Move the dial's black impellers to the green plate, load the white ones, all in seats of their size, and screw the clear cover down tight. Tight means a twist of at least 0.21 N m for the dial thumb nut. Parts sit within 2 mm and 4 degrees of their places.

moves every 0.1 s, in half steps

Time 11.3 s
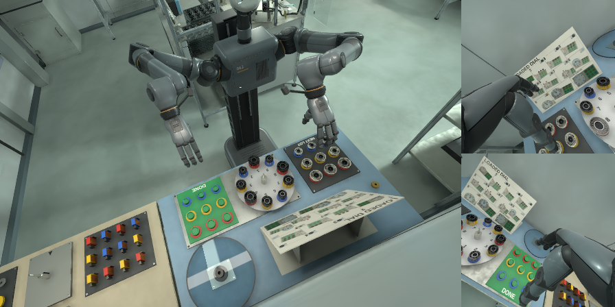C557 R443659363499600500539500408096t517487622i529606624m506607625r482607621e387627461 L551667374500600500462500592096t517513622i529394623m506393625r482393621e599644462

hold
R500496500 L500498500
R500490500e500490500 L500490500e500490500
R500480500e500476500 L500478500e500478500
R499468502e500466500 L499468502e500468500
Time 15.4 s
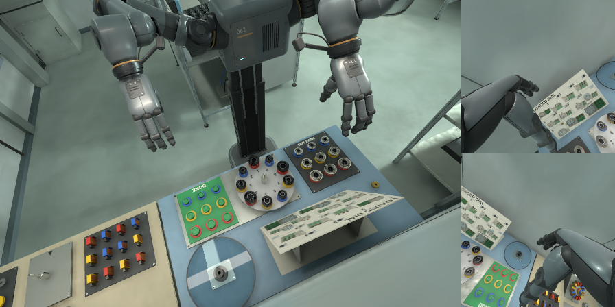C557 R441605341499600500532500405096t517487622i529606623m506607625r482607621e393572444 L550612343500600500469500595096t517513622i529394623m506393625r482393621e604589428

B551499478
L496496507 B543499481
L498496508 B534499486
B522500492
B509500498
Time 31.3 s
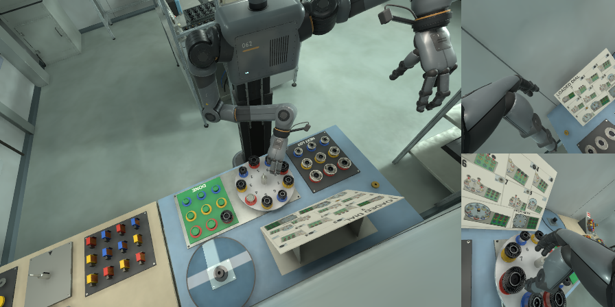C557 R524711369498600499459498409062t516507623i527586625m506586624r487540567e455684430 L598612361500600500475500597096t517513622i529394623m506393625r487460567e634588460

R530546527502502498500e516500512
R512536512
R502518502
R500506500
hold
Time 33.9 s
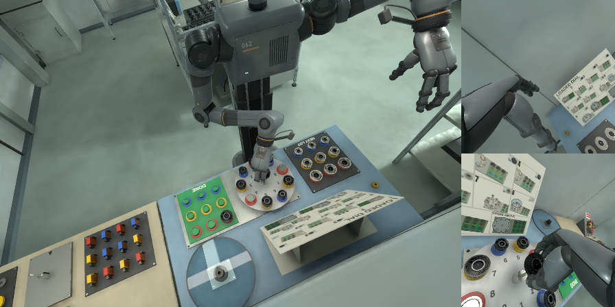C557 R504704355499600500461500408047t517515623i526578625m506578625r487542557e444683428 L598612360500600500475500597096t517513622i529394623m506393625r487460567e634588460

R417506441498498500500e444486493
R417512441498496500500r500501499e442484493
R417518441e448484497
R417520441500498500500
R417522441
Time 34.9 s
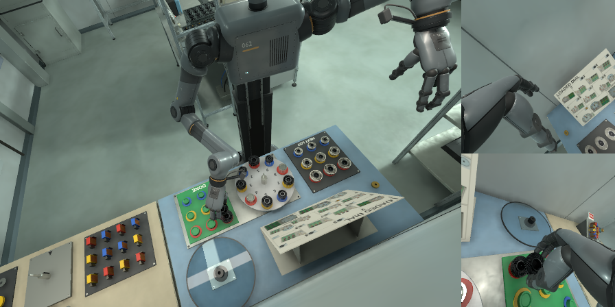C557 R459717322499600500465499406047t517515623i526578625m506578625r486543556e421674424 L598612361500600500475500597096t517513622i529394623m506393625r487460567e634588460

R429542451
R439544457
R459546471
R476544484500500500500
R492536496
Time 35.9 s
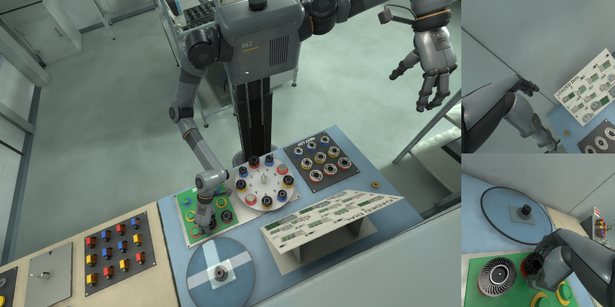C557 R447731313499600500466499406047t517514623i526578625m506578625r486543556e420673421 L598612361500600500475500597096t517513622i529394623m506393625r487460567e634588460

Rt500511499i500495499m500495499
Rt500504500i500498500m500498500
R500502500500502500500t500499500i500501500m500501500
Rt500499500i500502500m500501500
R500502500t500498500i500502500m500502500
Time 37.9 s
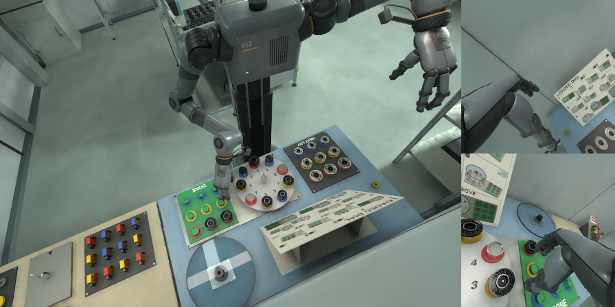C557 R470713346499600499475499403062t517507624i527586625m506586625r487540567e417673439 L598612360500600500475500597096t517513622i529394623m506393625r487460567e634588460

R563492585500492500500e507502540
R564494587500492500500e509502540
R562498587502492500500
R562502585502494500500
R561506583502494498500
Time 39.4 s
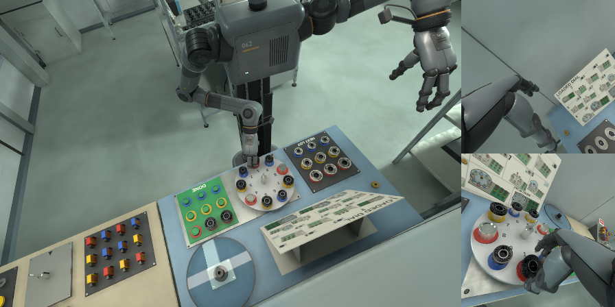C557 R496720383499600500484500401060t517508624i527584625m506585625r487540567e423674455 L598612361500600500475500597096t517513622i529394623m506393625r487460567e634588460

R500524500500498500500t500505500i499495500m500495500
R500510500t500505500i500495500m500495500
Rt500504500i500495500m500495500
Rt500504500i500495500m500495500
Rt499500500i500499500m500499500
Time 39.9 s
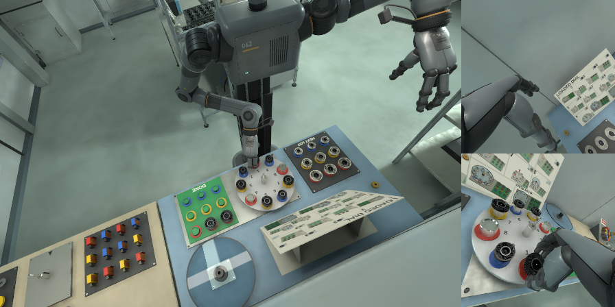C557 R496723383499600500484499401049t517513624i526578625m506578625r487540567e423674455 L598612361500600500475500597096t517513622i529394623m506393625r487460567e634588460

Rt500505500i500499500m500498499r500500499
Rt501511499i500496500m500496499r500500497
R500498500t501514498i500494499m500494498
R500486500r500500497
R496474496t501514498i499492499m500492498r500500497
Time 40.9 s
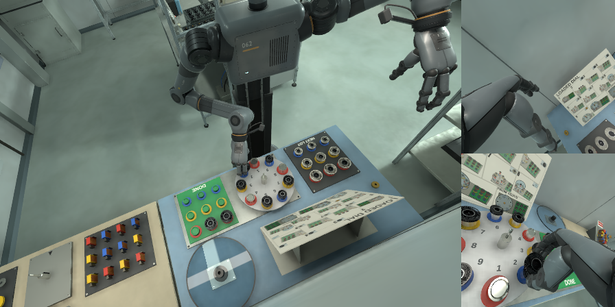C557 R483714368499600500485500401047t517514623i526578625m506578625r487540559e418672451 L598612360500600500475500597096t517513622i529394623m506393625r487460567e634588460

R429496419e469486471
R431500421498502500500e473486468
R431502421r500501499
R429506421
R431508421
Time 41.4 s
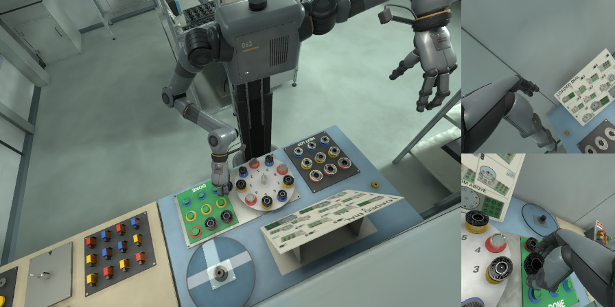C557 R464714346500600500484500401047t517514623i526578625m506578625r487542557e410668442 L598612361500600500475500597096t517513622i529394623m506393625r487460567e634588460

R431510421
R429512421
R431514421e485486456
R433516423e487486452
R433520423e495490454
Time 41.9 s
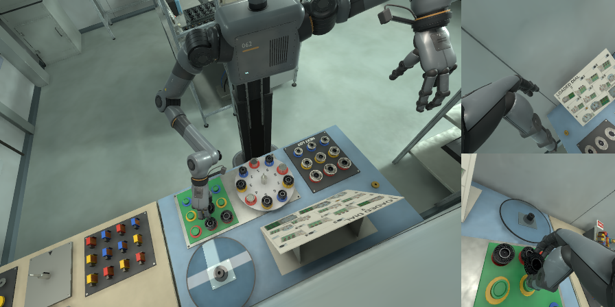C557 R445718324499600500484500401047t517514623i526578625m506578625r487542557e407665430 L598612361500600500475500597096t517513622i529394623m506393625r487460567e634588460

R433524425e501492454
R437528429e503494454
R443532437
R459538457
R478542474
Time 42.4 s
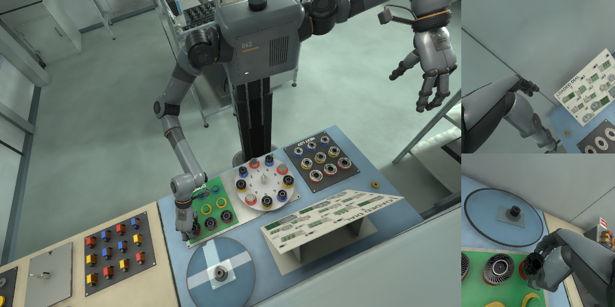C557 R430727307500600500484500401047t517514623i526578625m506578625r487542557e408663418 L598612360500600500475500597096t517513622i529394623m506393625r487460567e634588460

R492538492500502502500
R498526500
R502512502
hold
R500502500
hold
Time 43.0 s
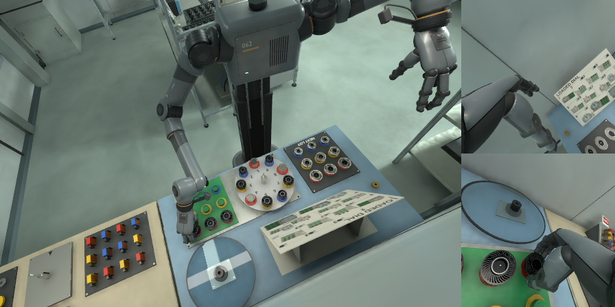C557 R430731306499600500483499401047t517514623i526577625m506578625r487542557e411665417 L598612361500600500475500597096t517513622i529394623m506393625r487460567e634588460

Rt501511499i500495500m500495499r500501499
R500502500t500504500i500498500m500498500r500501500
R500502500500502500500t500499500i500501500m500501500r500499500
Rt500499500i500501500m500501500r500499501
R498504500t500499500i500502500m500502500
Rt500498500i500503500m500503500
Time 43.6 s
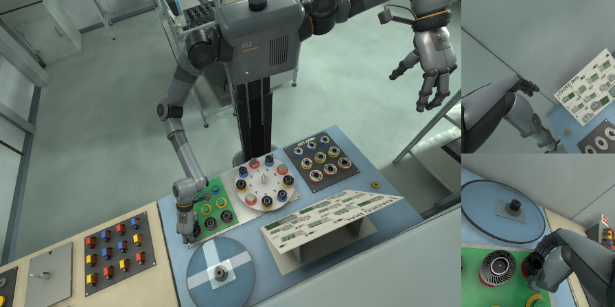C557 R430732306499600500482500402051t517512624i527580625m506580625r487542557e411665417 L598612360500600500475500597096t517513622i529394623m506393625r487460567e634588460

R500500500t500495500i501506500m500506500r500500501
R500496500500498500500t500495500m500506500r500499505
R500492500t500497500r500498506
R500482500r500499506
R502470500r500500504
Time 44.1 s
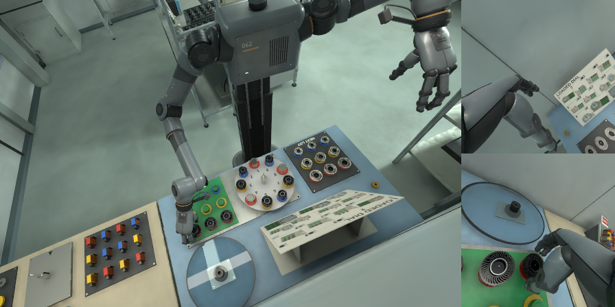C557 R430729306499600500483500401061t516507624i527585625m506586625r487540564e410665417 L598612360500600500475500597096t517513622i529394623m506393625r487460567e634588460

R516456504r500500503
R534446511
R562450521
R585462529e508508504
R595472530
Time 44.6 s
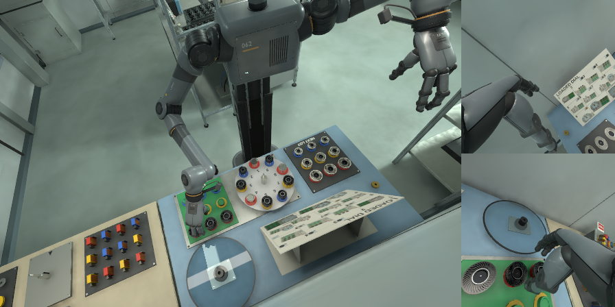C557 R445717311499600499483499401062t516507623i527585625m506586625r487540566e409665418 L598612361500600500475500597096t517513622i529394623m506393625r487460567e634588459

R597476530t500501500
R599482530 L500500500
R599486532
R599488532e536522489
R599490532e538520485
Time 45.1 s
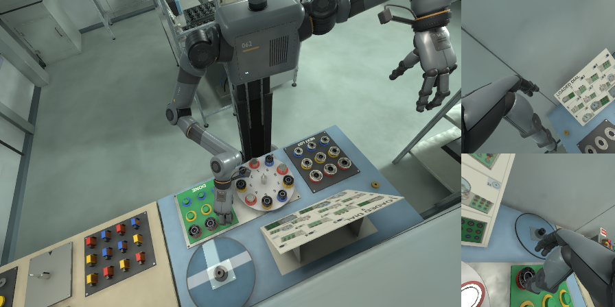C557 R472713320499600499483499402061t517508623i527585625m506586625r487540566e418671417 L598612361500600500475500597096t517513622i529394623m506393625r487460567e634588460

R599494532
R599498532
R599502532
R597506532
R587512530e548514489
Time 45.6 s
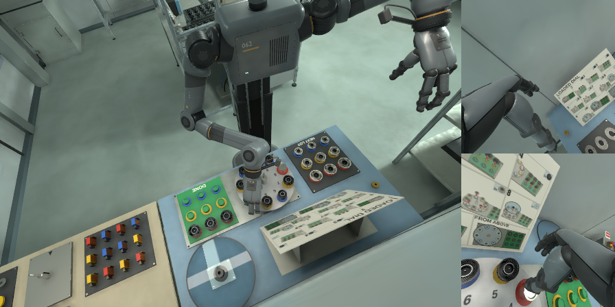C557 R499713329499600499483499402061t517508623i527585625m506586625r487540566e433677413 L598612361500600500475500597096t517513622i529394623m506393625r487460567e634588460

R570518525
R544522515
R522520508
R508512504
hold
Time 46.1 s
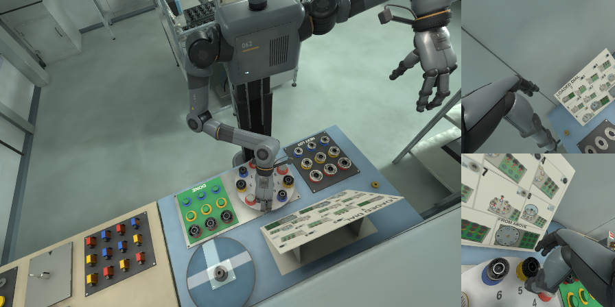C557 R508717332499600499483499402061t517508623i527585625m506586625r487540566e440679412 L598612361500600500475500597096t517513622i529394623m506393625r487460567e634588460

hold
hold
R500508500500498500500t500503500i500498500m500497500
R500518500t500505500i500496500m500495500
R500520500500498500500t500505500i500496500m500495500
R500516500t500505500i500495500m500494500
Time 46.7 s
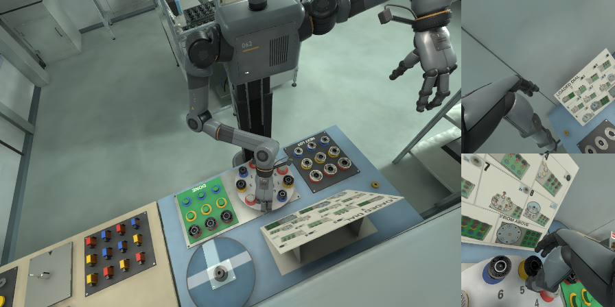C557 R508720332499600500484499401053t517512624i527582625m506582625r487540566e440679413 L598612361500600500475500597096t517513622i529394623m506393625r487460567e634588460

R498512500t500504500i500495500m500495500
R500506500t500504500i500495500m500494500
Rt500504500i500495500m500494500
Rt500504500i499495500m500494500
Rt500499500i499495500m500499500
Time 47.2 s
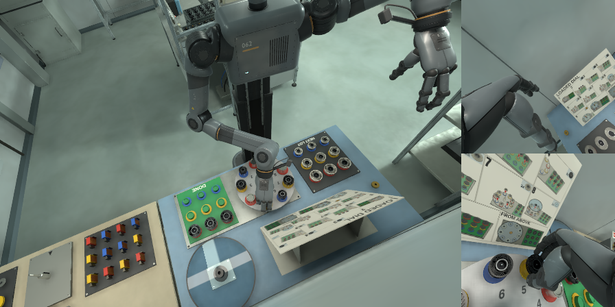C557 R508722332499600499484499401041t517516624i526575625m506574625r487540566e440679413 L598612361500600500475500597096t517513622i529394623m506393625r487460567e634588460

Rt500501500i500499500m500498499
Rt501506499i500498499m500496498r500500499
R500498502t501512498i500496499m500494498r500500497
R500486502t501515498i500494499m500493498
R494474500r500500497
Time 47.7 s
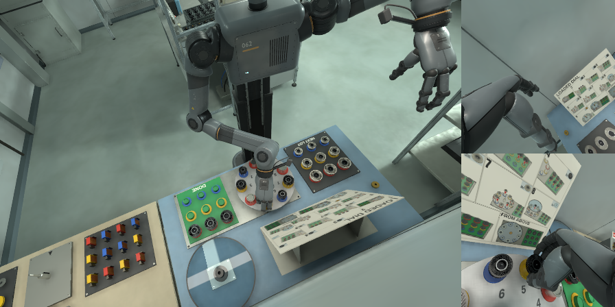C557 R508721332499600499484499401039t517517623i526573625m506573624r487540564e440679413 L598612361500600500475500597096t517513622i529394623m506393625r487460567e634588460

R470464497i499493499r500500497
R442460497500502500500e456490509
R416470497m500493498r500500497e438484521
R396486498500504500500e431482533
R390500498500506500500r500501497e431478539
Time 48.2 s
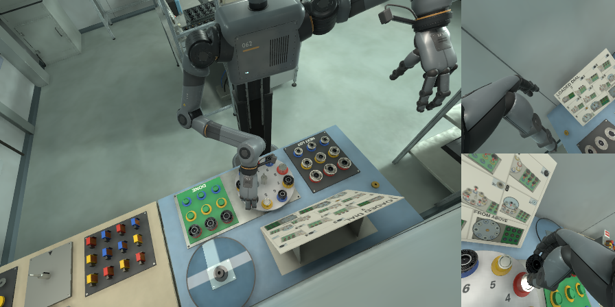C557 R490713332499600499483499402039t517518623i526573625m506573624r487540560e427676417 L598612361500600500475500597096t517513622i529394623m506393625r487460567e634588460

R390508498500506500500
R392512496500506500500
R394516498500506500500r500501499
R394522498500506500500
R394528498500504502500e455468535
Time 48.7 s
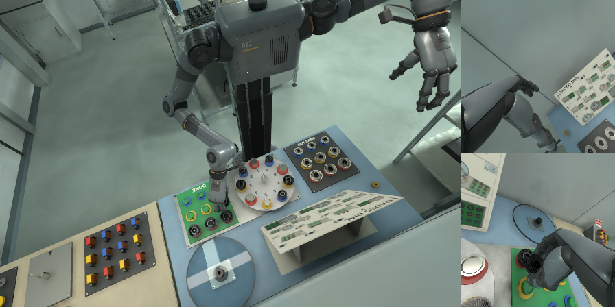C557 R461717331500600499477499403039t517518623i526573625m506573624r487542557e412669429 L598612361500600500475500597096t517513622i529394623m506393625r487460567e634587460

R400536498500504502500r500501499e461470531
R412540500500504500500
R436546501
R464546501
R486538500
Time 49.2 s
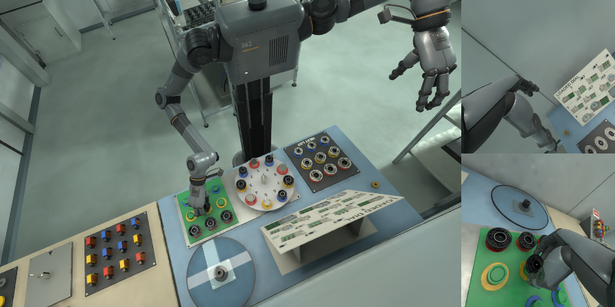C557 R440728330500600500475500403039t517518623i526573625m506573624r486543556e406664435 L598612361500600500475500597096t517513622i529394623m506393625r487460567e634588460

R498528500
R500514500
hold
hold
R500500502500502500500t501507499i500497499m500496499
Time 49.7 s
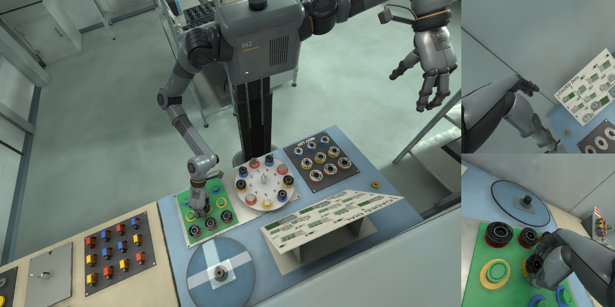C557 R440732330499600500475499403039t516518623i526573625m506573624r486543556e407665435 L598612361500600500475500597096t517513622i529394623m506393625r487460567e634588460

R500502500500504500500t500499500i500499500m500499500
R500502500i500501500m500501500
Rt500499500i500502500m500502500
Rt500498500i500503500m500503500
Rt500497500i500503500m500503500
R500498500500498500500t500494500i501506500m500507500r500499504
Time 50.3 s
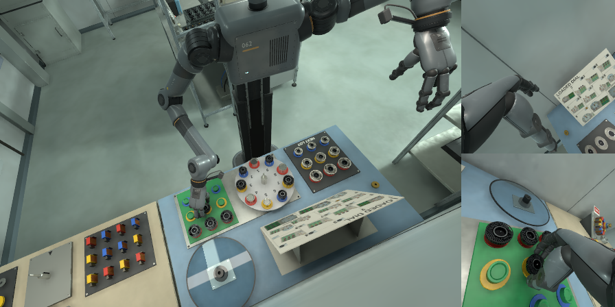C557 R440732330499600500473500404046t516514623i526576625m506576625r486543556e408666435 L598612361500600500475500597096t517513622i529394623m506393625r487460567e634588460

R500492500t500497500r500499505
R500480500500498500500m500504500r500499505
R502466500r500499505
R516448504500498500500i500501500r500499505
R536434507500496500500r500499504e488488494
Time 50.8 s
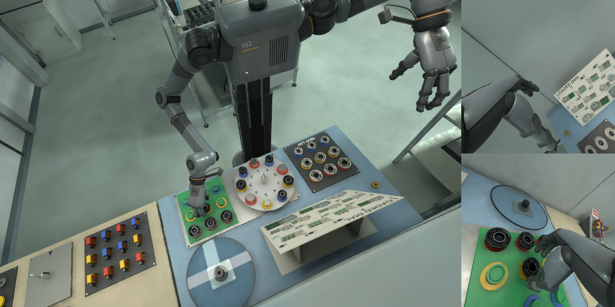C557 R441725331499600500475499403054t516511623i527581625m506582625r487541564e406664436 L598612360500600500475500597096t517513622i529394623m506393625r487460567e634588460

R562436515500494500500e496496488
R584446521500492500500e510510484
R598456524500490500500e520518480
R602464524500488500500e528522476
R604472526502488500500e533524471
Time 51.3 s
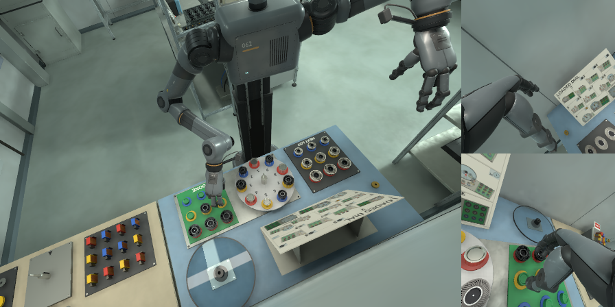C557 R464711337499600499483499401054t516511623i527582625m506582625r487540566e409667431 L598612361500600500475500597096t517513622i529394623m506393625r487460567e634588460

R605476528502488500500e537526467
R607480528500486500500
R606484526500484500500
R606488526500484498500
R607494528502486498500
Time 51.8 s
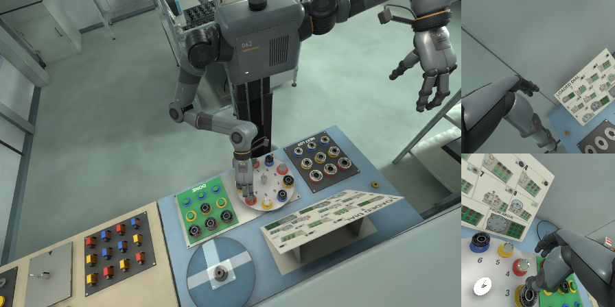C557 R493706345499600499497499400054t516511623i527582625m506582625r487540566e421674423 L598612361500600500475500597096t517513622i529394623m506393625r487460567e634587460

R607500530502488500500e559522465
R607504528500488500500e561518465
R607512528500488498500e568518473
R603522528500490498500e568516481
R586536524500494500500
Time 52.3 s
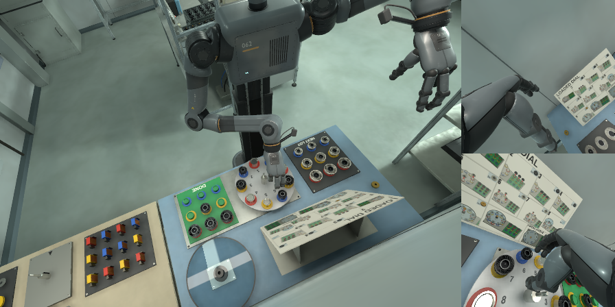C557 R522708352499600499507499400054t516511623i527582625m506582625r487540566e440680414 L598612361500600500475500597096t517513622i529394623m506393625r487460567e634588460

R568546521500496500500
R540542513
R514532506500498498500
R502520502
hold
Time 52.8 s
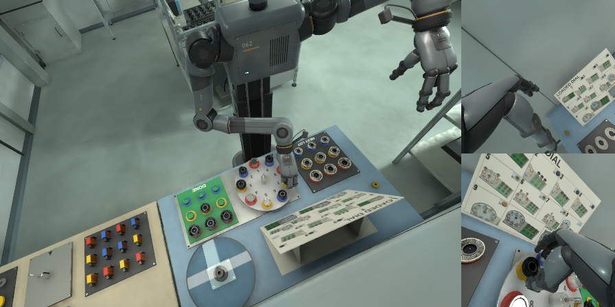C557 R532718355499600499509499400054t516511623i527582625m506582625r487540566e447681414 L598612361500600500475500597096t517513622i529394623m506393625r487460567e634588460

hold
hold
R502514500t500503500i500497500m500497500
R502528500500498500500t500505500i500495500m500495500
R500522500t500505500m500495500
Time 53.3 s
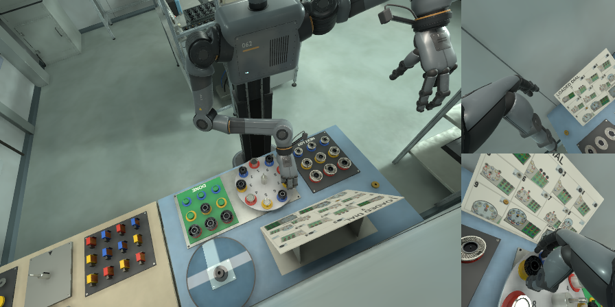C557 R532721355499600499510499401050t516513623i527579625m506580625r487540566e446681415 L598612361500600500475500597096t517513622i529394623m506393625r487460567e634588460

R498510500t500505500i500495500m500495500
Rt500504500i500495500m500495500
Rt500504500i500495500m500495500
R500500500t500499500i500500501m500499500
Rt501505499i500499499m500498499
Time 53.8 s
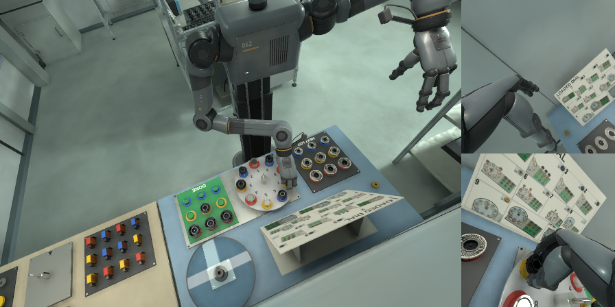C557 R532722355499600499510499401041t516517624i526575625m506575625r487540566e446681415 L598612361500600500475500597096t517513622i529394623m506393625r487460567e634588460

Rt501510498i500496499m500496498r500500497
R500498500t501514498i500494499m500494498
R500488500r500500497
R498472498i499493499m500493499r500500497
R488454496500502500500r500500497e492496490
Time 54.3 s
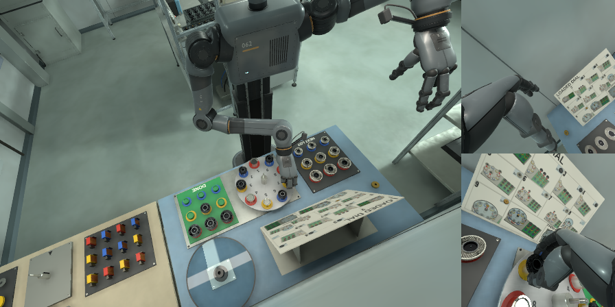C557 R532720355499600499510499401039t517519623i526574625m506574624r487540563e446681415 L598612361500600500475500597096t517513622i529394623m506393625r487460567e634588460

R472440492500504500500r500500497
R444442487500506500500
R420456481500508500500t501513498r500501497
R406474478500510500500
R400486476500514500500e436484521
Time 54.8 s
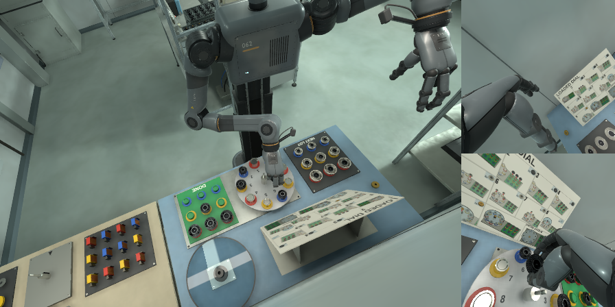C557 R515707351500600499504499400039t517519623i526574625m506574625r487541558e435679417 L598612361500600500475500597096t517513622i529394623m506393625r487460567e634588460

R400498476500516502500r500501499e436482523
R400506478500516502500e441480529
R400514478500516500500
R400520478500516500500
R402524478500516502500
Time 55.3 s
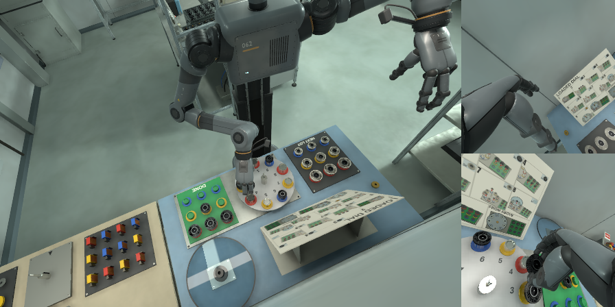C557 R488709345500600499489499401039t517519623i526574625m506574625r487542557e419673426 L598612361500600500475500597096t517513622i529394623m506393625r487460567e634588460

R404530478500514502500
R406536480500514500500e460474529
R410542480500512500500e464476525
R420550481500510500500e476482520
R434556487498508502500e486490518
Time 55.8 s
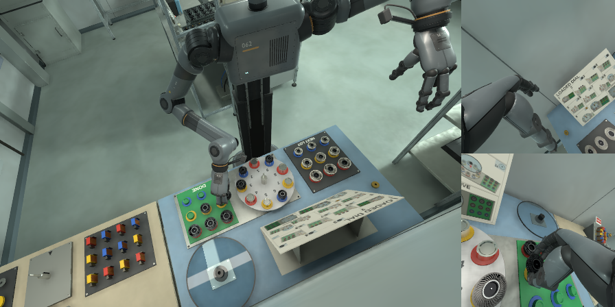C557 R463720339500600500477500403039t517519623i526574625m506574625r487542557e410667433 L598612361500600500475500597096t517513622i529394623m506393625r487460567e634588460

R456556493
R480550496500502500500
R494538500
R500524502
R502512502
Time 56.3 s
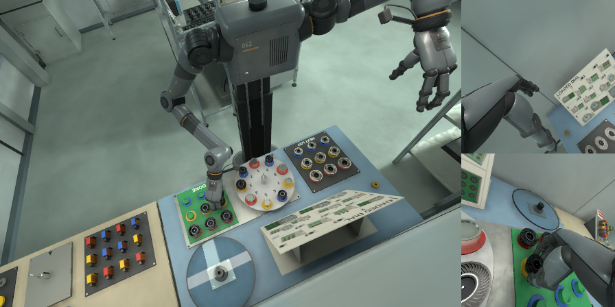C557 R457731338500600500475500403039t517519623i526574625m506574625r487542557e410668435 L598612361500600500475500597096t517513622i529394623m506393625r487460567e634588460

R500504500
hold
hold
R498502500500502500500t500510499i500495500m500495499r500501499
Rt500503500i500498500m500498500r500501500
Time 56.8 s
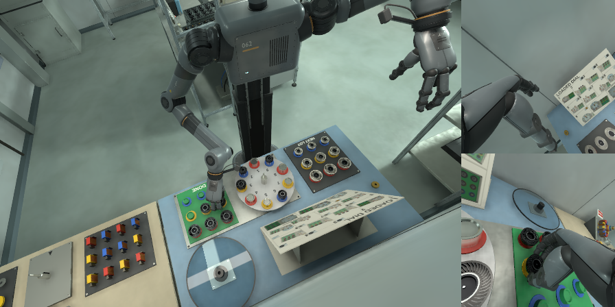C557 R457732338500600500474499403039t517518623i526574625m506574625r487542557e411668435 L598612361500600500475500597096t517513622i529394623m506393625r487460567e634588460

R498502500500502500500t500499500i500501500m500501500r500499500
Rt500499500i500502500r500499501
R500502500t500499500i500502500m500502500
Rt500498500i500503500m500503500
R500496500t500495500i501506500m500507500r500500501
